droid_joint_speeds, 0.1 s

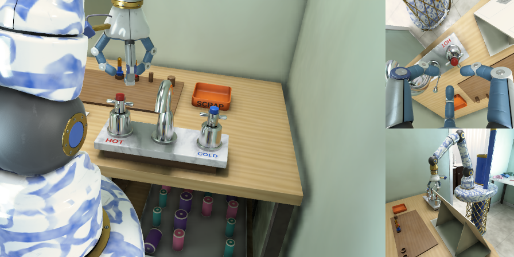R joints 11 13 12 117 -3 50 -20, 442 -4 1031, 0 0 -100, 92 38 0, 44, tips 0 -30 132, 26 15 132, -26 15 132. Torso joints 582. Base. Camera -282 -191 1372, 85 4 -52, 11 -99 10

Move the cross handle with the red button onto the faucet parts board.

[-0.11, 0.21, -0.07, -0.05, -0.04, -0.12, 0.45, 0.69, 0.000, 0.000, 0.000, 0.000, 0.000, 0.000, 0.000, 0.000, 0.000, 0.000, 0.000, 0.000, 0.00]
